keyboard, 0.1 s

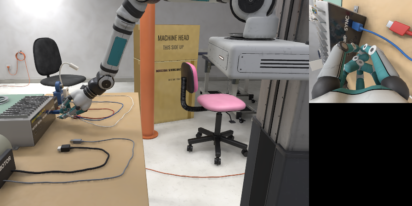R -402 398 1011, -77 64 -2, 53 62 -58, 18, tips 0 -17 145, 13 -5 149, -13 -17 93, -9 9 149, 12 4 124. Camera 452, 0 32 95, 100 -1 0

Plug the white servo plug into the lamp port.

> d2 w2 x14
